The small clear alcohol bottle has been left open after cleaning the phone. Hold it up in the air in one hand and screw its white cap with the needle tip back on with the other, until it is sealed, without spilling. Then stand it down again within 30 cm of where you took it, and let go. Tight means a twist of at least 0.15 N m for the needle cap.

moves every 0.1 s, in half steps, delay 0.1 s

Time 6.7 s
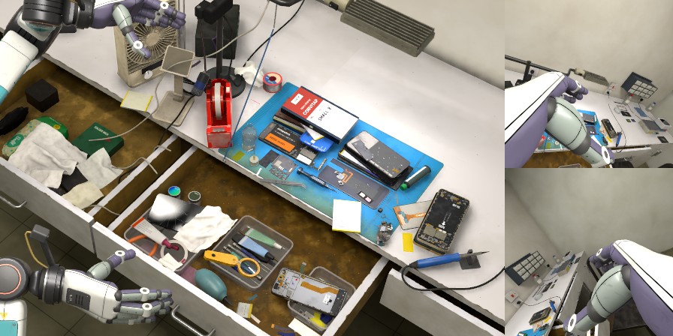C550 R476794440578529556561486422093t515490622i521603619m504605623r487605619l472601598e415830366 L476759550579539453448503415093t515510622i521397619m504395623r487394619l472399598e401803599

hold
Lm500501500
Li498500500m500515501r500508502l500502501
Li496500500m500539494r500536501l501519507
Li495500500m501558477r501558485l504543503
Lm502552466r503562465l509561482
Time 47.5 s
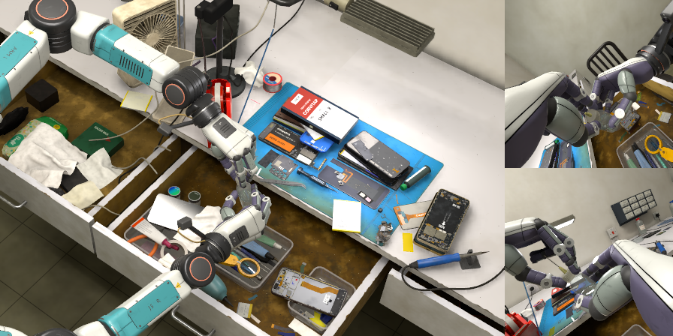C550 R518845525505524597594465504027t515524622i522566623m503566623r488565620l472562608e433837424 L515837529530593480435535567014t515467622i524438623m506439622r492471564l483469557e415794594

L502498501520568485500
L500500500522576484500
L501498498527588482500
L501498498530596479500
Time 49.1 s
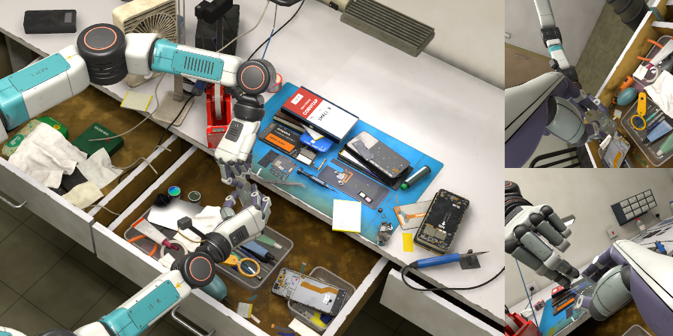C550 R518845525505524597594465504027t515524622i522566623m503566623r488565620l472562608e434838424 L515837529529593480569494572013t514467622i524439623m506439622r492471564l483469557e444793571

L499498502514542490500
R497498501 L497498501514542490500
L497498501514542490500
L497498501514542490500t500471486i495520494m500512495e511482480
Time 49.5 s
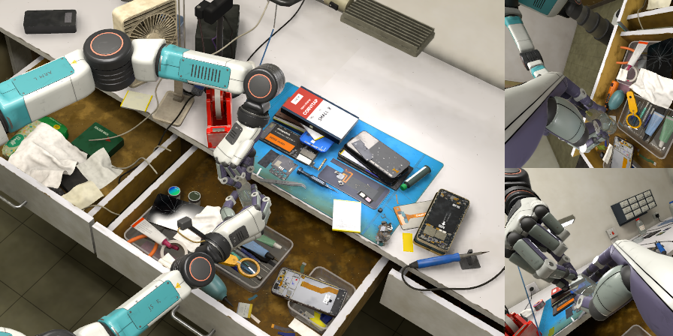C550 R518845525505524597594465503028t515523622i522565623m503566623r488565620l472562608e433838424 L515838529530593480586483547013t517466622i525438623m506440622r492471564l483469557e448792566

L498498499514544490500
R499498497 L498496499514544490500
L500500500516542491500t495470486i498519494
L500498500514540490500m500509496
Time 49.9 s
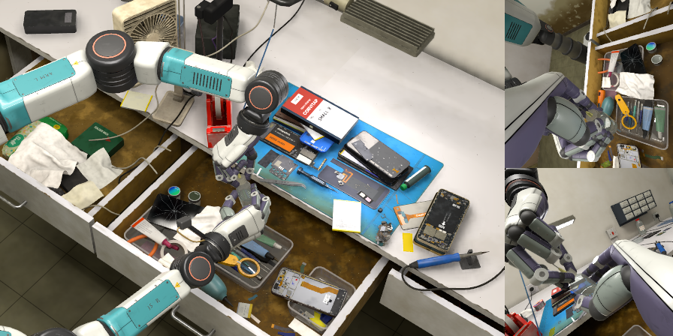C550 R518845525505524597594465503028t515523622i522566623m503566623r488565620l472562608e433838425 L515837529530593479595473515012t521467622i522438623m506442621r492471564l483469557e450789562

R498498499 L498496499511534493500t492470485m500508496
L498496499508526494500t491470485
R498498499
L500498500503504499500
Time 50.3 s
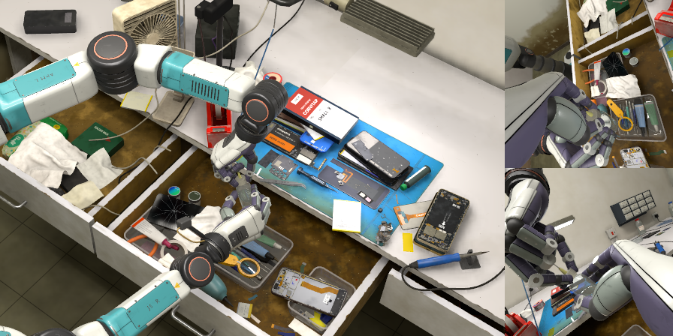C550 R518845525506524597594465503028t515523622i522566623m503566622r488564619l472562608e433838424 L515837528530593480594468488012t522467622i523438623m506442621r492471564l483469557e450788560

Rt501534486m501493498r500496499 L499498502t490470485
hold
L499498502497498501500t488472486i498518494m500507497
R498500499 L499498502494482504500t488474487i498516495m500506497
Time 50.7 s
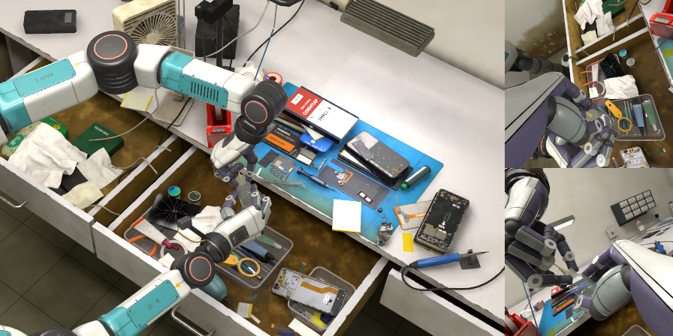C550 R519845525506524597594465503028t515523622i522565623m504565622r488564619l472562608e433837425 L515837529530593480594467487012t521467622i523438623m506441621r492471564l483469557e451788560

L497498501489464507500t488476489i498515496m500506498e497504508
L498498499486454510500t491481492i498511497m500505498l501500500
R499498497 L500498500486456510500
L500498500492474506500m500508497
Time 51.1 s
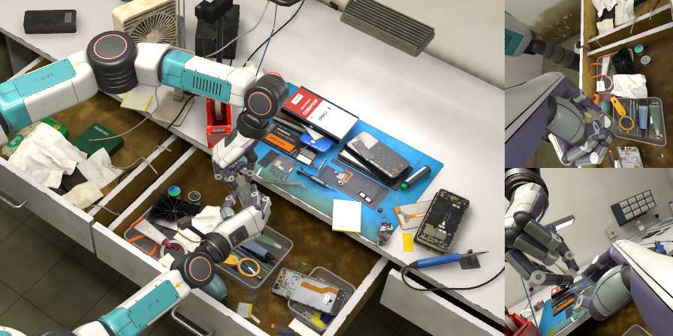C550 R518845525506524597594465503028t515523622i522565623m504566623r488564619l472562608e433838425 L515837529530593480595472512013t515467622i524439623m506439623r492471564l483469557e450789561

Lm500509496
hold
hold
Rt500526491i499486497m500495499r500497499
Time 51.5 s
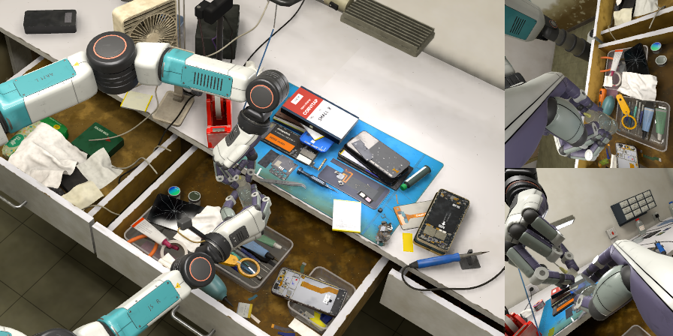C550 R519845525505524597594465503028t515523622i522565623m504566623r488564619l472562608e433838424 L515837529530593480594475524013t512467622i524440622m506438623r492471564l483469556e450790562

Rt500509498i500495499m500498500r500499500 Lt498481492
Rt500499500i500500499m500501500r500501500
Ri500500499l500501500
Ri500501500r500501500l500502500 Lt499481492
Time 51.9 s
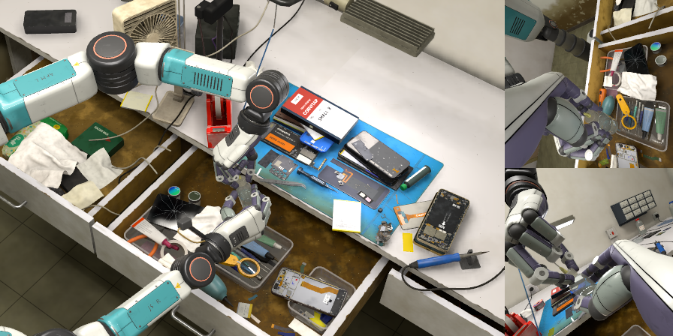C550 R519845525505524597594465503030t516521623i522566623m504566623r487565620l472562608e433838424 L515837529530593480594475524013t512467622i524440622m506438623r492471564l483469556e450790562

Rt500500499m500501499r500502500 Lt502481493
R497498501499500502500t500497500i500502501m500503500r500503500l500504500 Lt506482494m500511496
Rt500496500i500506500m500507500r500508500l500508500
Rt500495500i499511499m500509500r500511500l499514499 L499498497t507481493
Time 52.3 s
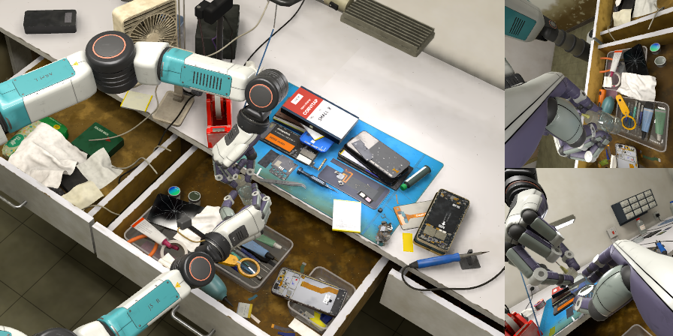C550 R518845525505524597594465504033t515521622i522569623m504568623r487567619l472564608e433837424 L515837529530593480594475524013t508467621i524441622m506437623r492471564l483469556e449790562

Rt500494500i499514499m500511500r500512500l500515499
Rt500493500m500510500r500511500l500513498
Rt500495500i500505500m500506500 Lt507480492
R499498497t500498500 L499498502
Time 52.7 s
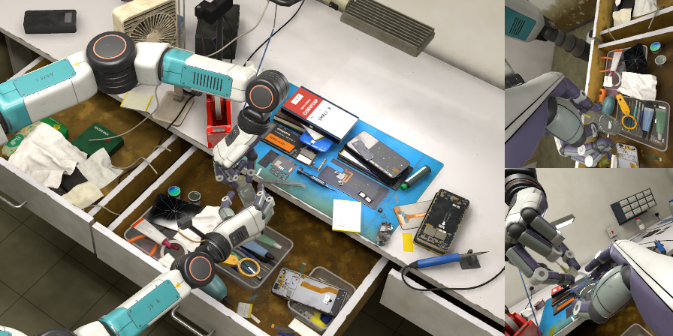C550 R518845525505524597594466504053t515514622i521582623m504580623r487580620l472581607e434837424 L515837529530593480594475523013t510468622i524441622m507437623r492471564l483469556e450790562

R497494484 L499490516498488499500t508479492
R495490465l500501500 L499482534498474499500t507481493i498507498m499509496
R494486449 L502482539499460502500t507485495i498505498m499506497e483492526
R496484444 L503488535498450506500e484492524
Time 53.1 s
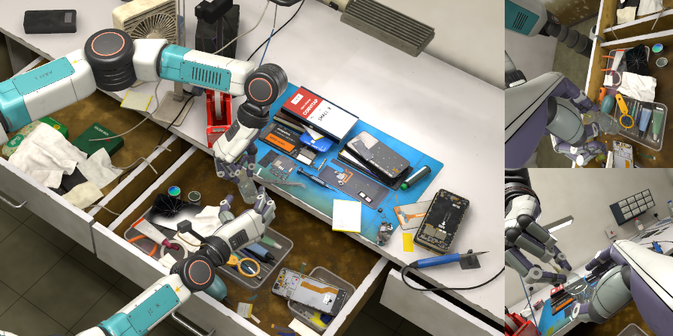C550 R518844521505524597594466504056t515512622i521584623m504583623r487584620l472584606e434837420 L515835532532593482591475532014t512468622i524441622m507438623r492471564l483469556e448790565

R496484442 L504494531497442508500t504485495
R495484446 L504500531497438508500
R495488452 L504502531497436508500
R496490461 L507502530496436507500
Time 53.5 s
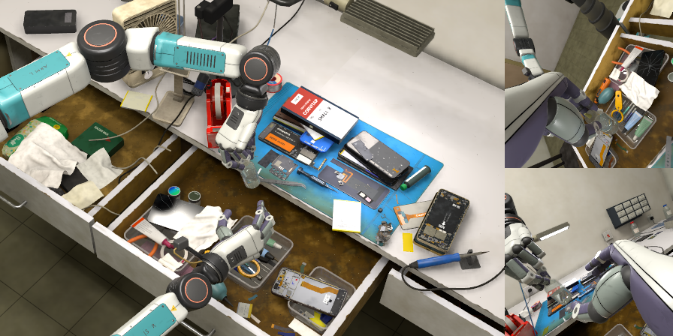C550 R517841509505524597594466503056t515512622i521584623m504583623r487584620l472584606e433835407 L516834540532595495571480568014t515469622i523440622m506439622r492471564l483469556e444789570

R497492476 L507500530496436507500e473500531
L505500529496436507500e475498530
L505500529497436508500t501484495e472500528
R499500502 L507502530497436508500e474500527
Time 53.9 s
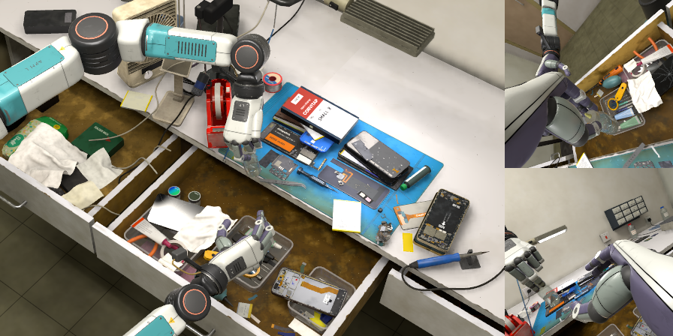C550 R517840503505524597594466503056t515512622i521584623m504583623r487584620l472584606e432834401 L517835547526596506531486594014t515469622i523440622m506439622r492471564l483469556e438790577

L508502532496434507500
L506502532494434506500
L506506532494436504500
L506508532494436500500
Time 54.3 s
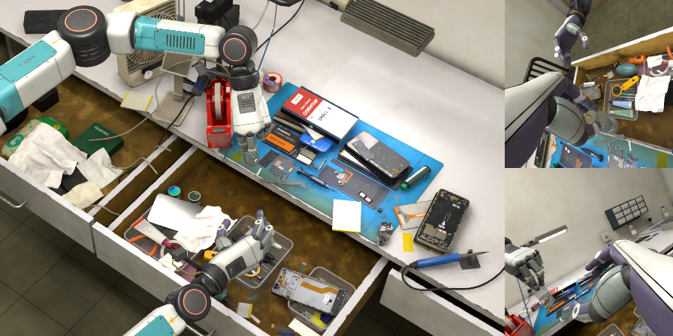C550 R517840503505524597594466504056t515512622i521584623m504583623r487584620l472584606e432834402 L519836554515598513483489598014t515469623i523440622m506439622r492471564l483469556e432791583

R500500500 L506508534492436499500
R498498499 L506510534492436499500t502483494i498508498
L506510532492436497500t502484494e469502523
L506510532492436497500e470500521
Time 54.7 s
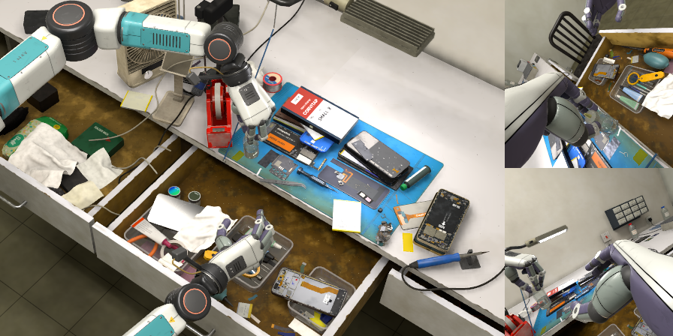C550 R517840504505524597594466504056t515512622i521584623m504583623r487584620l472584606e433834402 L520838561507599513439494579014t514468622i523440622m506439622r492471564l483469556e425793588

L506510534492436497500t503481493i499509498m500506498e475502517
L505512535494436500500t502484494i499508498m500505498e481504513
L505510535492436499500t502482493i499509498m500506498e486504510
R500498500 L505512535492436497500t503480492i498510497m500508497e489502507
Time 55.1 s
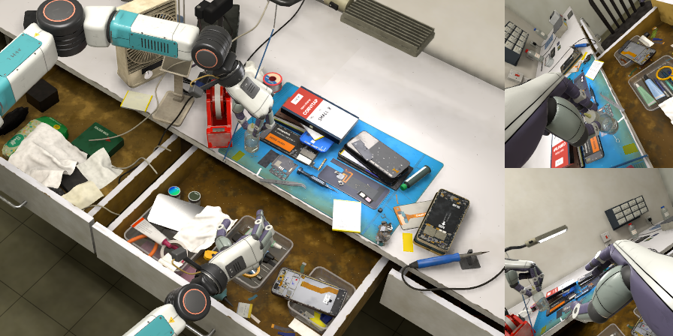C550 R517840503505524597594466504056t515512622i521584623m504583623r487584620l472584606e432834401 L521841569502599511409498541014t514468622i523440622m506438622r492471564l483469556e419793592

L503524541495442496500t503479492
L501534549495448496500t503481493m500508497
L497540547495458496500t502486495i499508498m500506498
L495540540497468497500
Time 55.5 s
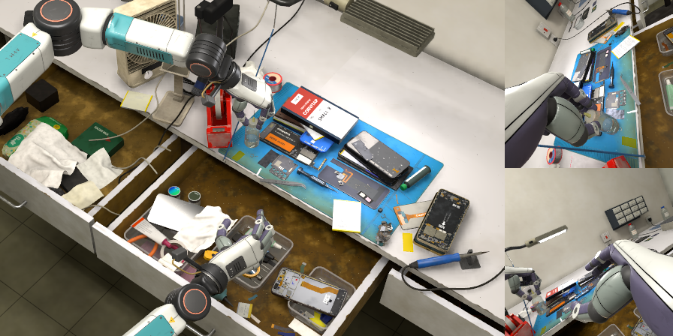C550 R517840503505524597594466504056t515512622i521584623m504583623r487584620l472584606e433834402 L522846578501600507400501498014t514468622i523439623m506438623r492471564l483469556e417794593

L496538526499480497500
L498534512
L499526504
L498518499t502484494i499507498m500508497
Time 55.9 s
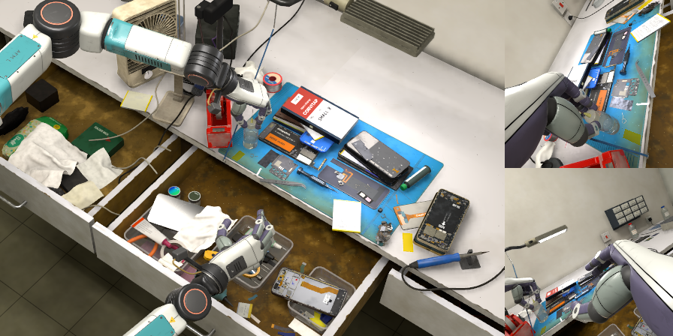C550 R517840504505524597594466504056t515512622i521584623m504583623r487584620l472584606e433834402 L521855584502600505402503482015t514468622i523438623m506438623r492471564l483469556e416796594

R501500498 L501510498500498500500
R499500497 L501502496500498500500
Lt503482493i499509498m499509496
Lt503480492i498510498m499510496
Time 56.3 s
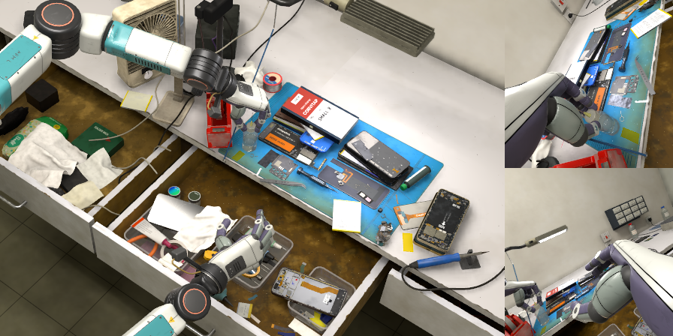C550 R517840503505524597594466504056t515512622i521584623m504583623r487584620l472584606e432834402 L521857584502600505402503481014t514467622i524438623m507438623r492471564l483469556e416797593

Lt503479492
R499498502 Lt503478491i498511497m500511496
L497502503t503480492i499510497m500510496l500500501
L499502502500502500500t502490496i499502499m500502498r499500503l500500502
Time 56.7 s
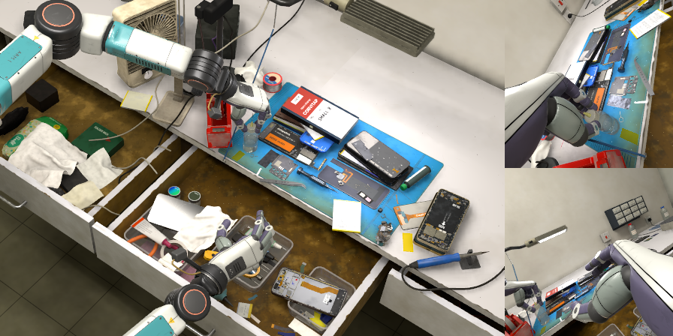C550 R517840503505524597594466504056t515512622i521584623m504583623r487584620l472584606e432834401 L521857584502600505402503481014t515467622i524439623m506438623r492471564l483469556e416797593

Lt500505500i500491501m500492500r499499510l500500508
L500500500t500513500i500487500m500487500r499499508l500500509
Lt500515500i500487500m501487500r500499505
Lt500511500i500493499m500492500r500499503l500499504
